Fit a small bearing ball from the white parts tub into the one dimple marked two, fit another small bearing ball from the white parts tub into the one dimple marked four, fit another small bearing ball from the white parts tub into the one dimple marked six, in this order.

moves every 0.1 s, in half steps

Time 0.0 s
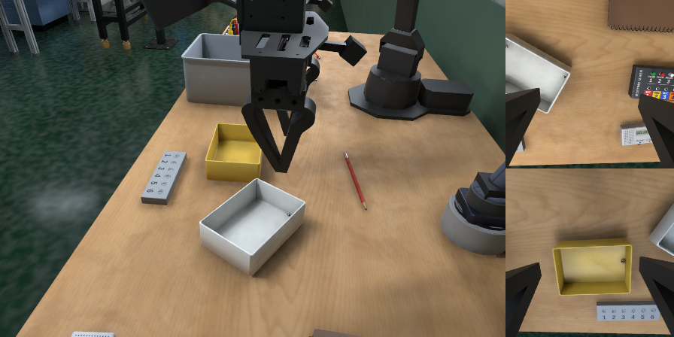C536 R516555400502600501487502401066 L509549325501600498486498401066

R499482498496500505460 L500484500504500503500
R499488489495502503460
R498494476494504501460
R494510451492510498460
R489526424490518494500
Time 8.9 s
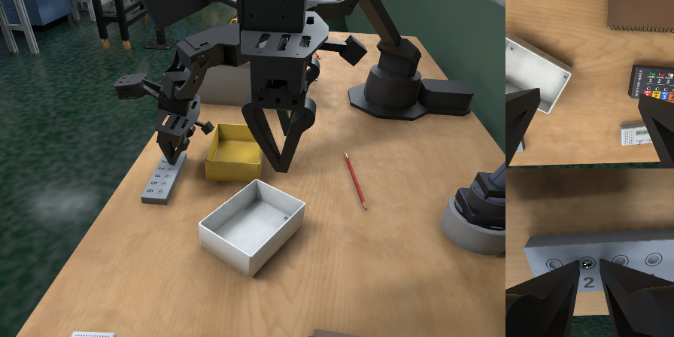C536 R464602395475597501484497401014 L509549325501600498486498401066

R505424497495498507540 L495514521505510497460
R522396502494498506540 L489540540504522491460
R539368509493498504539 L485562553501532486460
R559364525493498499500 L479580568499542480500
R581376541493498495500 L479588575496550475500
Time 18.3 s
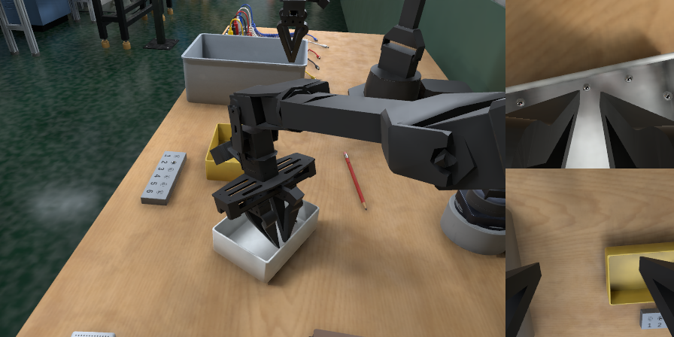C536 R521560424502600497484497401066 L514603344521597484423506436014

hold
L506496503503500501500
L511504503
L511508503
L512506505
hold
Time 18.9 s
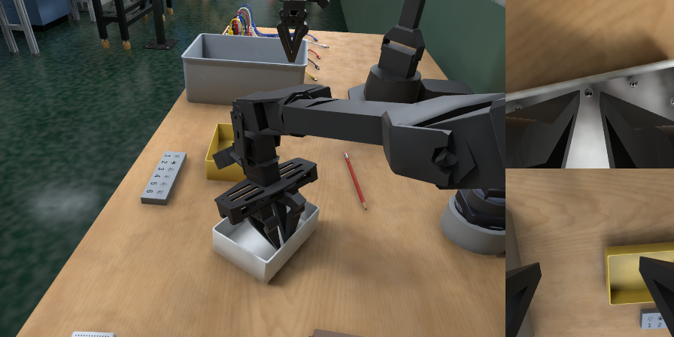C536 R521560424502600497484497401066 L514605344521597484423506436014

hold
hold
L505494504502498499486
hold
hold
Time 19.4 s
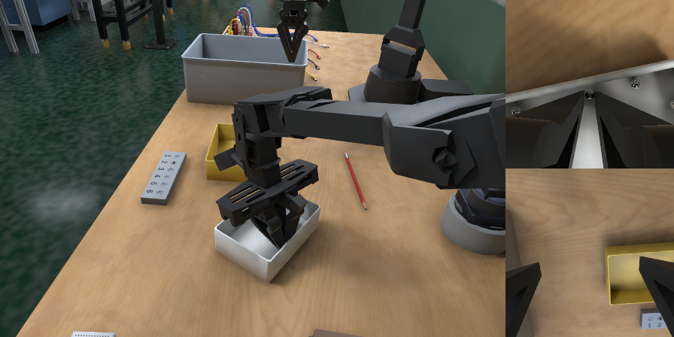C536 R521560424502600497484497401066 L515605344521597484423506436006

hold
hold
hold
hold
hold
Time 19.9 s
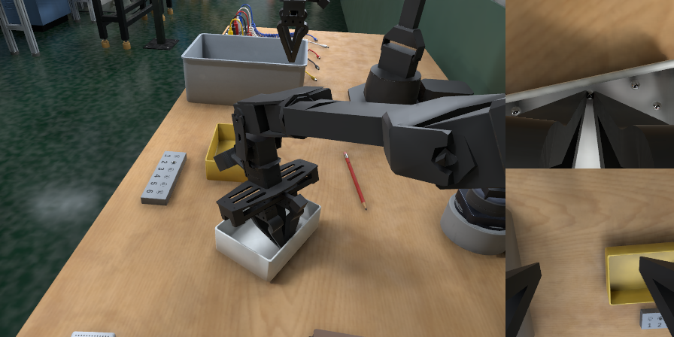C536 R521560424502600497484497401066 L515605344521596484423506436005

L502492504501500502500
hold
L496484509
L486466516504498503500
L472436533511498508500
L457394548523496517500
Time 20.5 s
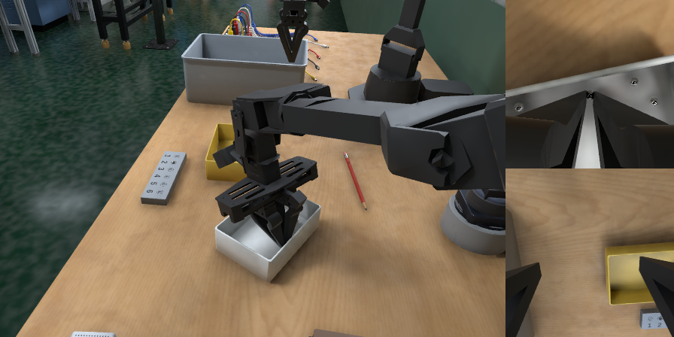C536 R521560424502600497484497401066 L514603345521597484423506436005

L437380565533496528500
L414382580545494537500
L393406593552492547500
L379444596557490551500
L370466597558490553500
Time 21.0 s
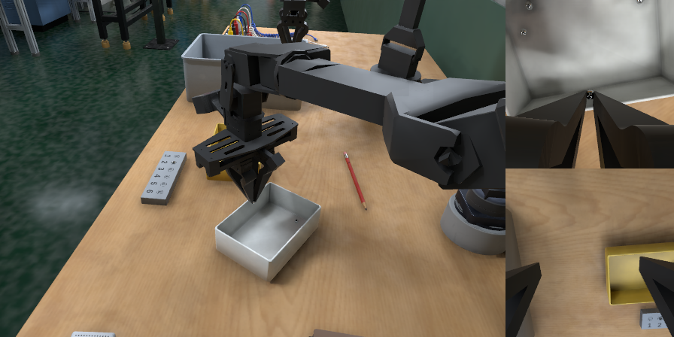C536 R521560424502600497484497401066 L500592359500600507424504435005

L368474598559492555500
L372478596553492553500
L381478591550494551500
L392478583543494543500
L405482573537496535500
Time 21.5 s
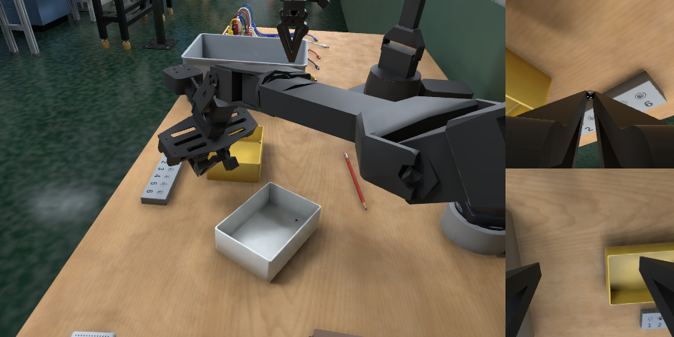C536 R521560424502600497484497401066 L478592376468587537426502433005

L418486559528498526500
L431488548
L446486538
L457480530
L470476520
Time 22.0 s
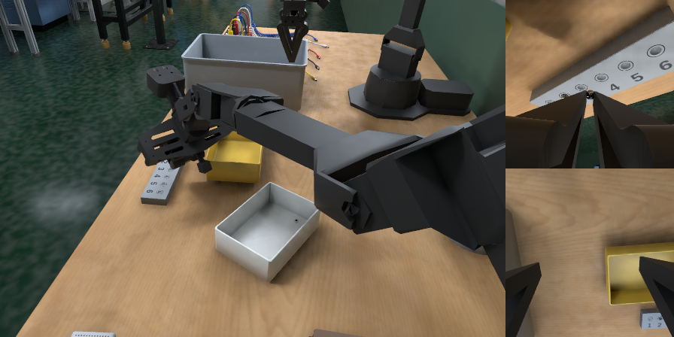C536 R521560424502600497484497401066 L467596385460580545426501433005

hold
hold
hold
hold
L485480501505502502500
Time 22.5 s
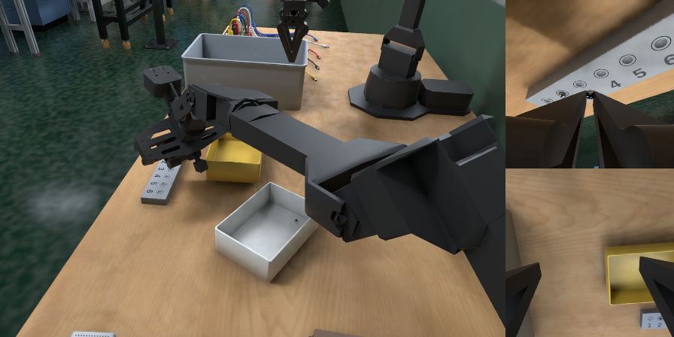C536 R521560424502600497484497401066 L466596386460580545426501433005

L483490498507502501500
L480498497508502498500
L479500495
L482502496
L488496499
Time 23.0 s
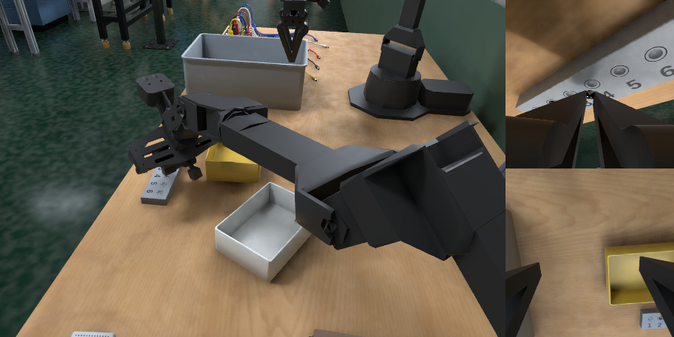C536 R521560424502600497484497401066 L464599385462580547425504433005

hold
L495484503504502503500
hold
hold
hold
L493480499
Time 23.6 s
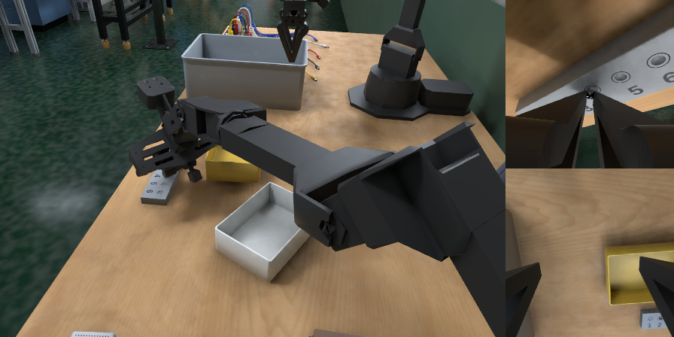C536 R521560424502600497484497401066 L464600385463580547425504434005

hold
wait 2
L489466501506498503500
L486456503
L486452503508496502500
hold
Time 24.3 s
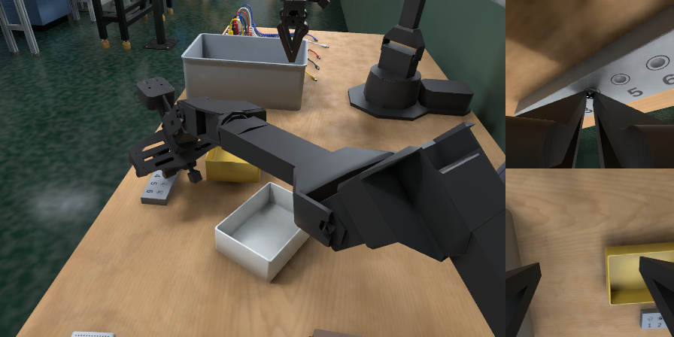C536 R521560424502600497484497401066 L464600385463580547425504434005

L485452506
hold
L486452508507498505510
L486454508507498505509
hold
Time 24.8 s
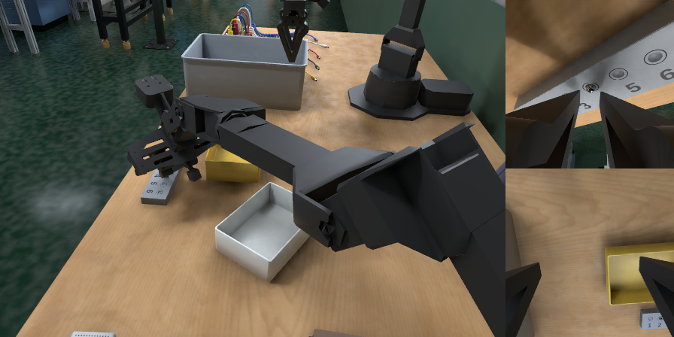C536 R521560424502600497484497401066 L464599385463580547425504434014

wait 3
L499436507509500504500
L513412507510502506500
L531392495506516503500
L552376479503534501500
L582390467495560496500
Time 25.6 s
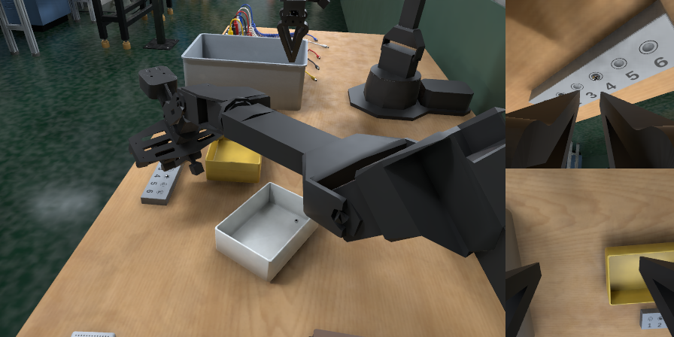C536 R521560424502600497484497401066 L467594384467581549421504439014

L603416454489578492500
L610438443484590491500
L613450440479598491500
L621452442477602494500
L627454446477604499500
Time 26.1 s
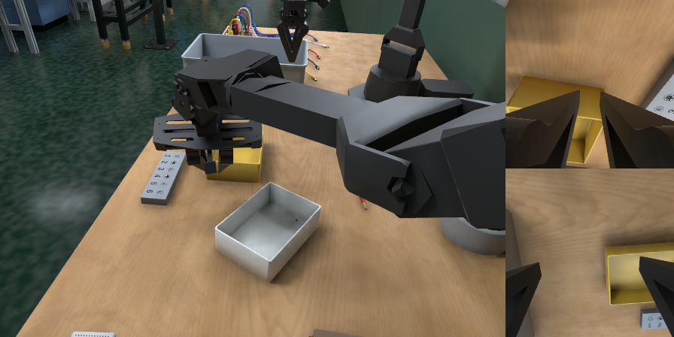C536 R521560424502600497484497401066 L489590373503590543400504498014

L625454449477596503500
L621456456480588506500
L606458461486572508500
L588462465491554509500
L568464470498534508500
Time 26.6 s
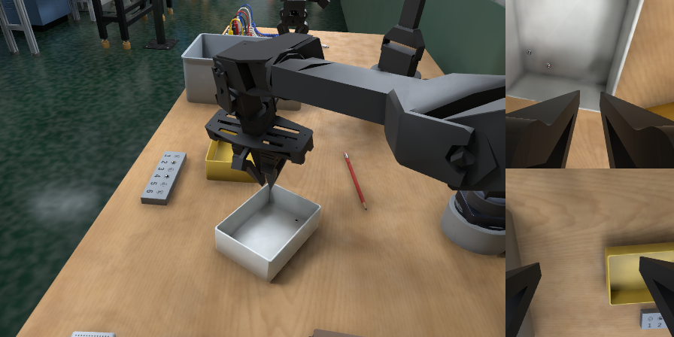C536 R521560424502600497484497401066 L511589362521596520415508552014

L554466478
L540466486
L528466492
L516466496
hold
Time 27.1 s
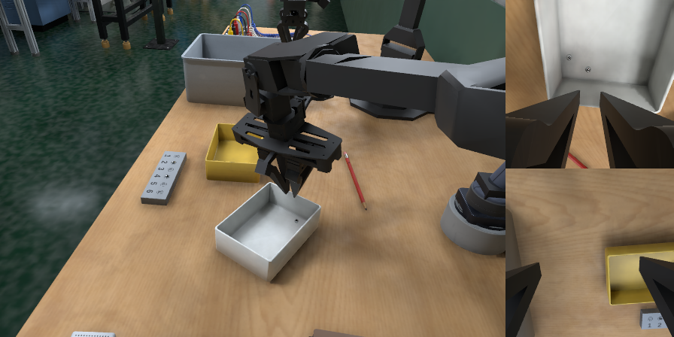C536 R521560424502600497484497401066 L519589358522596516419509558014

hold
hold
L507488505500500504500
L510508506497500506500
L512526510490498510500
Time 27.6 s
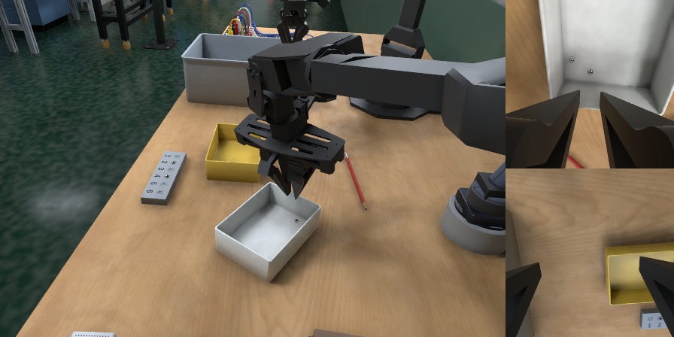C536 R521560424502600497484497401066 L519590358520597515418508557014

L514540513484500513500
L513542516487500514500
L509530520492500511500
L503518519498500508500
L498506517
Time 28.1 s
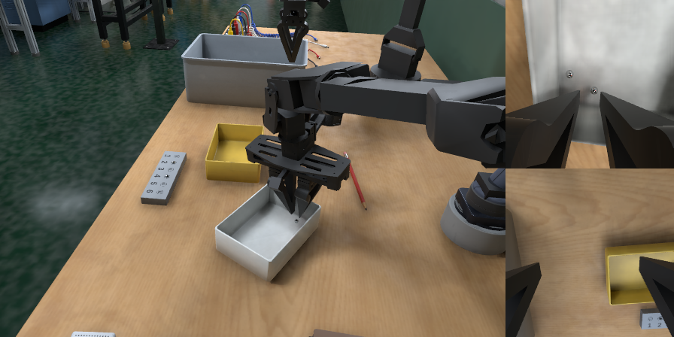C536 R521560424502600497484497401066 L521600359514599504418509556014

L497496515
hold
hold
hold
L504496512505502502500
L507508510504502500500
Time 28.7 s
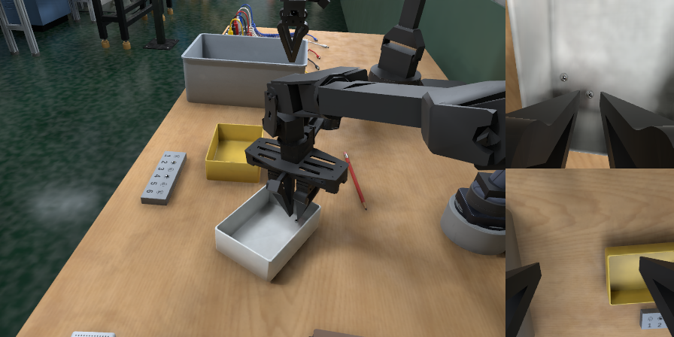C536 R521560424502600497484497401066 L521602359513599505417508556014

L509512509504504500500
L510512506
L508504507
hold
hold
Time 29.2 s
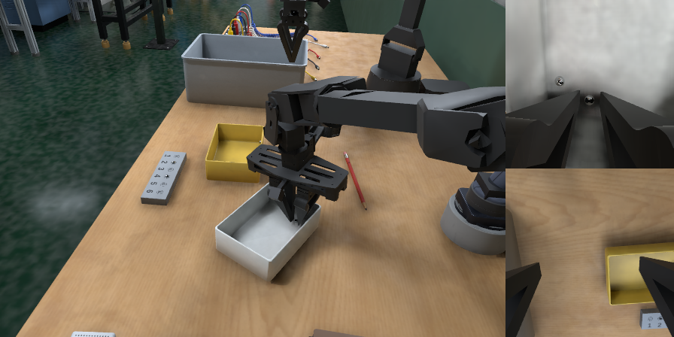C536 R521560424502600497484497401066 L522605359514599505418509556014

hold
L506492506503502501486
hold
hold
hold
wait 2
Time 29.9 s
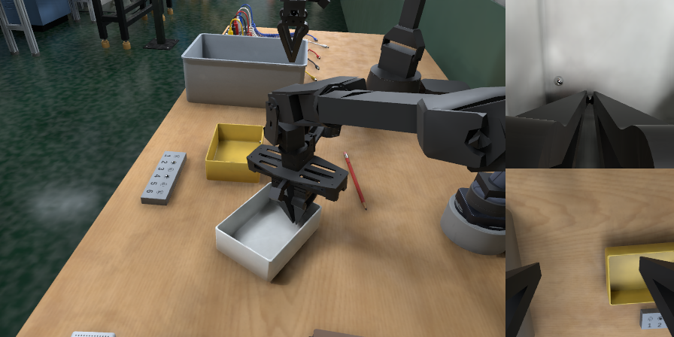C536 R521560424502600497484497401066 L522605359514599505418509556005

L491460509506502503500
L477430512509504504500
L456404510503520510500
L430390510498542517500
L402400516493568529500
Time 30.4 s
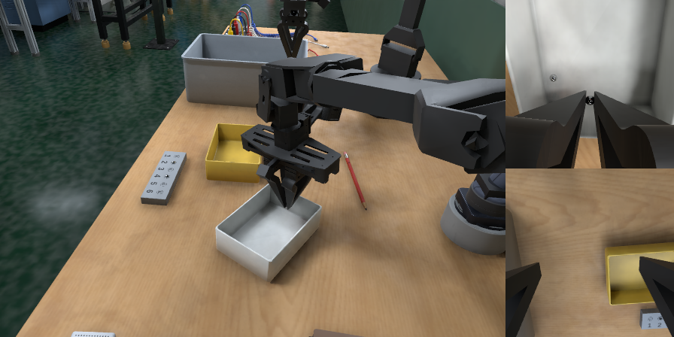C536 R521560424502600497484497401066 L516595360510600501427506568006

L382428522489588535500
L372458532489600542500
L368470537493604547500
L366476538501604549500
L364474539508604548500
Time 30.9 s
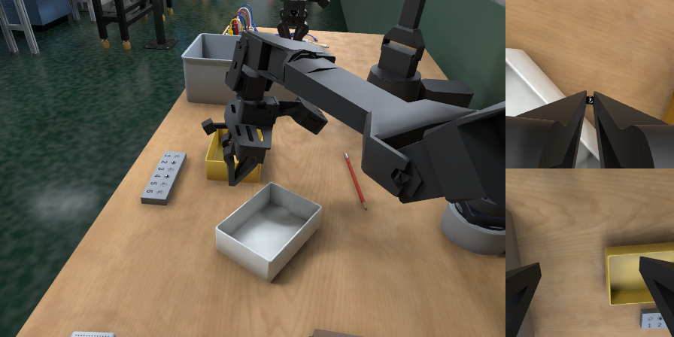C536 R521560424502600497484497401066 L494591366481598498491501600005

L362464535517600548500
L363458532521594543500
L375476526521582534500
L389480525520564525500
L408482527518540517500
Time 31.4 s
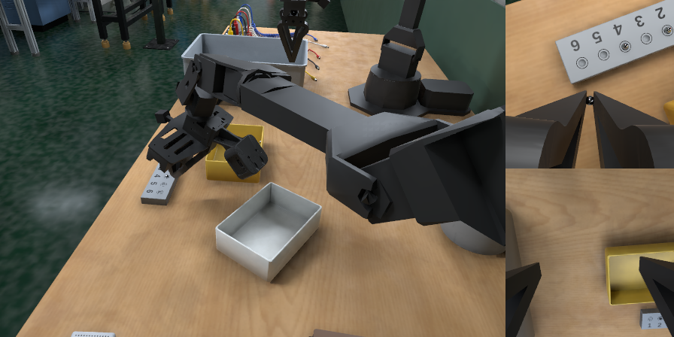C536 R521560424502600497484497401066 L470592371466591523550497587005

L426488526514522513500
L447486524
L463478520
L476476515
hold
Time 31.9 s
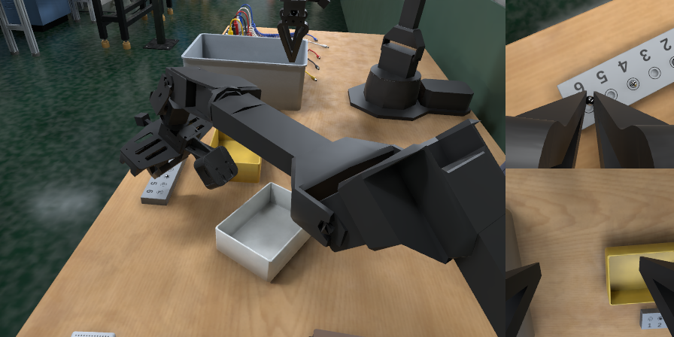C536 R521560424502600497484497401066 L462595374465589528555496583005

L488472507
hold
L491470505
L497468506507500505500
L504468507510500506500
L507478505511500508500
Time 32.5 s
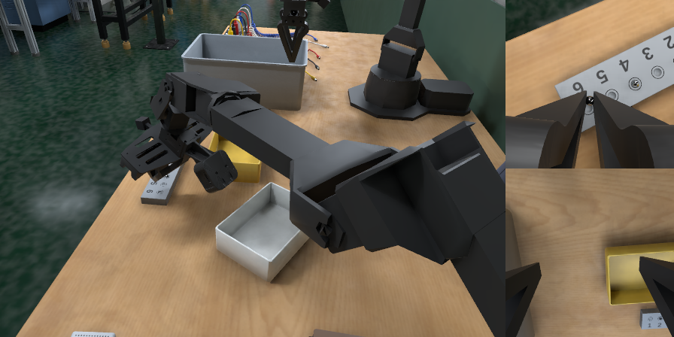C536 R521560424502600497484497401066 L463597374465590528555495583005

L507476505
L505468509
L504462512
L500456513
hold
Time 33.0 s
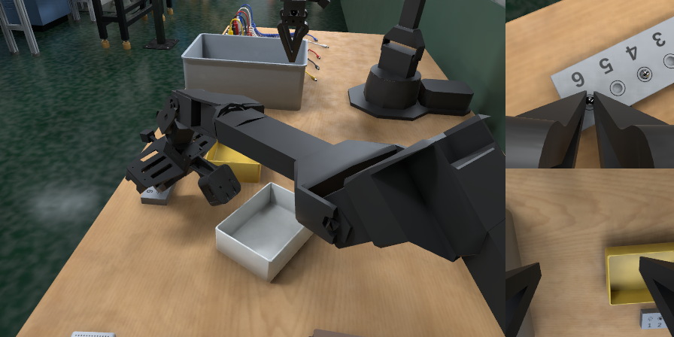C536 R521560424502600497484497401066 L463601373464589529555495583005

hold
L499448512
L501450511
hold
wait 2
L499446512509500504510
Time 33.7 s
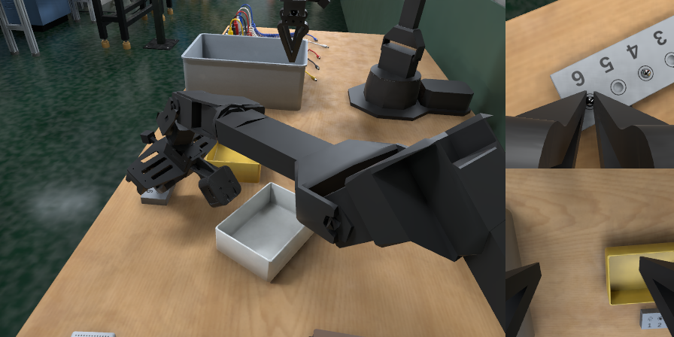C536 R521560424502600497484497401066 L464602373464589529555495583005

L499446512509500504509
hold
hold
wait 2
L496424514510502506540
L494402514511502508540
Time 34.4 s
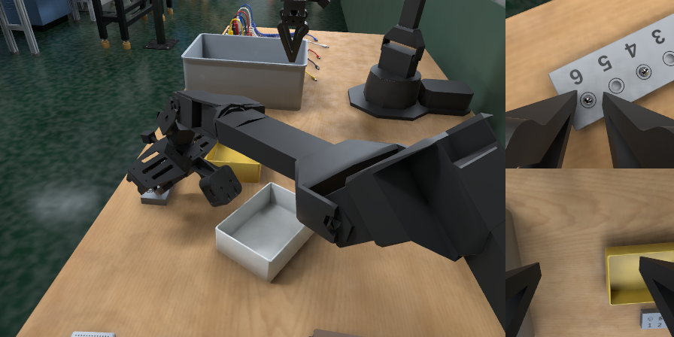C536 R521560424502600497484497401066 L464602373465589529555495583022

L497368511511502508540
L501340506512502510540
L511338494511502508500
L518350483510502506500
L523370479
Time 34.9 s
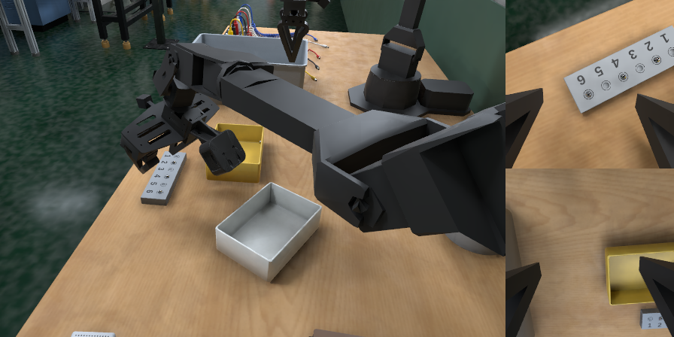C536 R521560424502600497484497401066 L466584371464588530556494583066

L524392478
L520410482
L515422490
L512434496
hold
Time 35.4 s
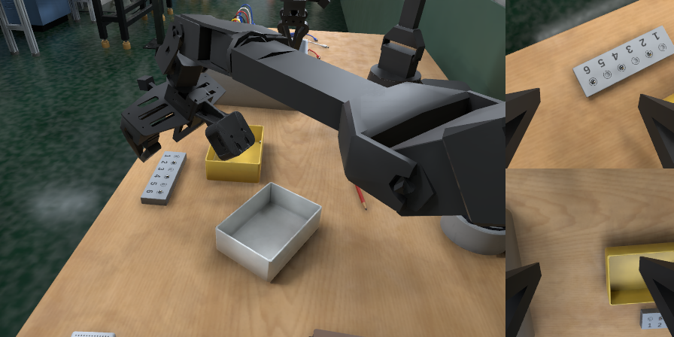C536 R521560424502600497484497401066 L468577368465589530555494583066

hold
hold
hold
hold
hold
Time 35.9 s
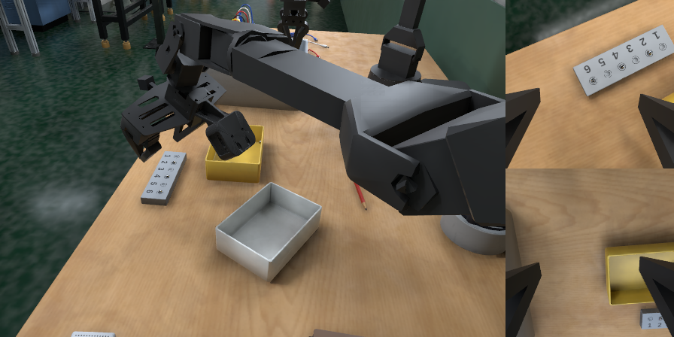C536 R521560424502600497484497401066 L468577367465589530555494583066

hold
hold
hold
hold
hold
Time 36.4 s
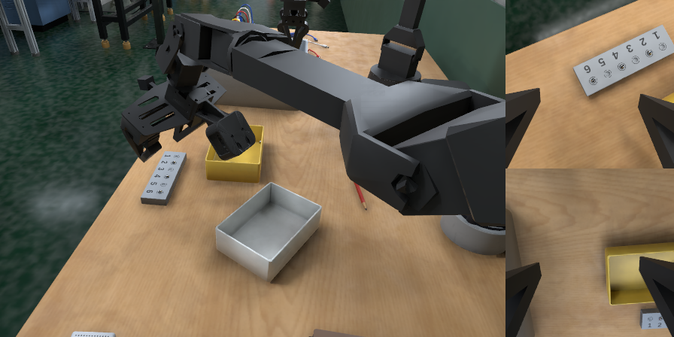C536 R521560424502600497484497401066 L468577367465589530555494583066

done
